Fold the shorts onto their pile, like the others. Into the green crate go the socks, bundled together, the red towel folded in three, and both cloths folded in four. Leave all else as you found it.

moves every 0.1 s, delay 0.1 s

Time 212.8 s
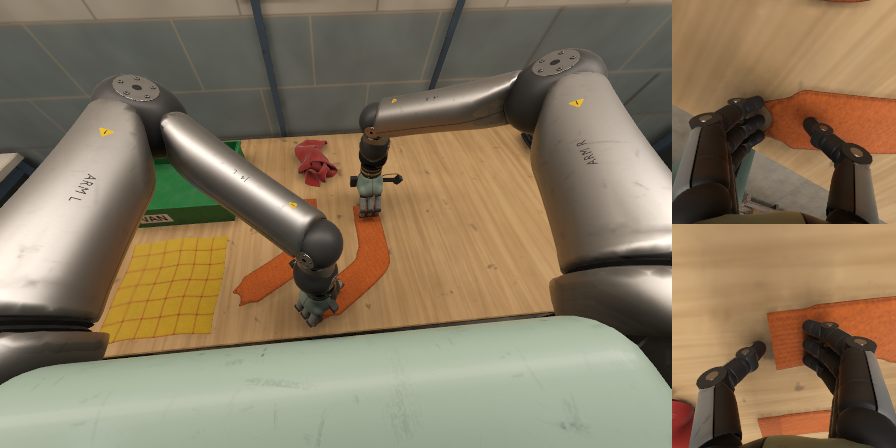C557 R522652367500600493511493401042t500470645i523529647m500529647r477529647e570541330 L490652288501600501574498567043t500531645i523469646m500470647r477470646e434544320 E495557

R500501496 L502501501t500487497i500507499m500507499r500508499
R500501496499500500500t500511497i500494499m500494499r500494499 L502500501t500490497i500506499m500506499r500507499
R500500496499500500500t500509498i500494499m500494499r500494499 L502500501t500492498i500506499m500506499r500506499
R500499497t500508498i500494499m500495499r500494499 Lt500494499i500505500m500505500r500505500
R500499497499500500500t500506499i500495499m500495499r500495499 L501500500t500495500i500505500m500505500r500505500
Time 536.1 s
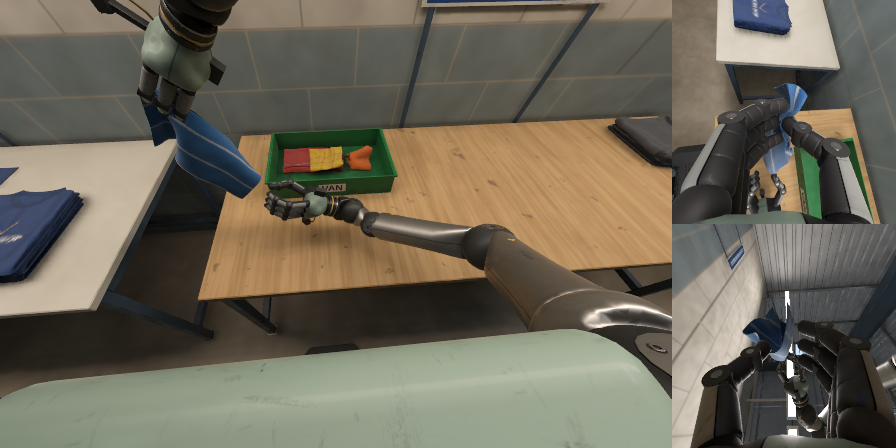C555 R455613355409459496505499400031t500475645i523524646m500524647r477523647e576606309 L425551353433572521509481598000t500506643i523495645m500488647r477494645e442475275 E495555

R486487499499499516500t500502500r500499500 L500479498
R486488498500499516500t500506498i500498499m500497499r500497499 L500481498
R490491498500499512500t500500501i500499500m500499500r500499500 L500485499
R494493499499499507500t500499500 L500490499
R498496500
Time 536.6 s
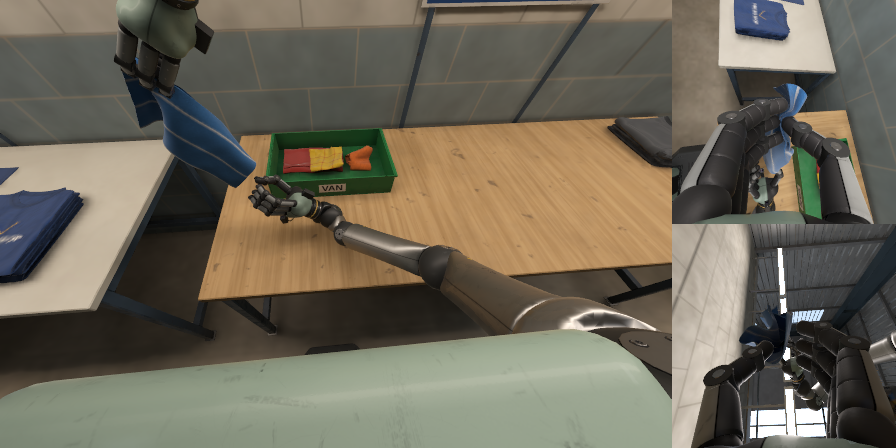C555 R449607355424435494508500400026t500478644i523522646m500521646r477521646e555616302 L425541353433572521509481598000t500506643i523495645m500488647r477494645e445473271 E495555

R499498499500500501500r500501500
Rt500499500
hold
hold
L500499498
